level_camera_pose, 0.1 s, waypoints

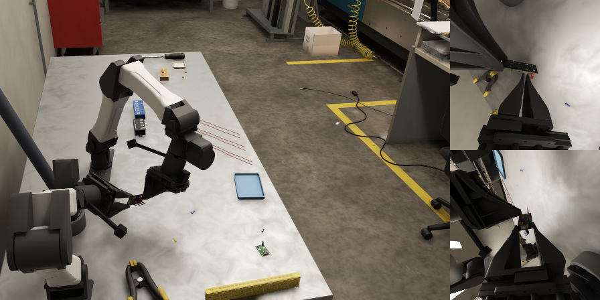R -217 754 945, 46 45 77, -37 88 -30, 29. L -177 762 983, -33 89 -31, 43 44 79, 4. Camera 865, 3 53 85, 100 -5 0
R446689486546545577463588470029 L456690496467589469543544579004

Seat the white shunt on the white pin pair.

R446688486546545577463588471019 L456690496466589469542544579000
